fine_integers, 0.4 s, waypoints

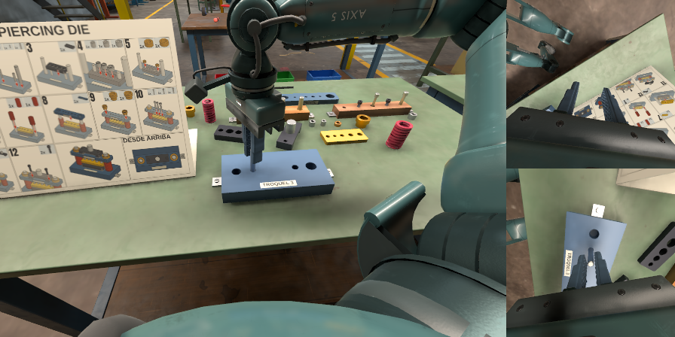R 370 -212 76, 0 0 -100, 100 -3 0, 15. L 399 151 231, 0 0 -100, 94 35 0, 40. Base. Head -32 43. Camera 99 -44 332, 62 -39 -68, -53 -85 0
36963,-21246,7577,22564,21844,-43,1534,39937,15133,23097,-17952,-25735,-17,4041,0,0,0,-5581,7508

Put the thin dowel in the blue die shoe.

37018,-21214,9163,22559,21821,-119,1534,39957,15120,23084,-17807,-25836,-30,4041,6,7,-1,-5577,7507
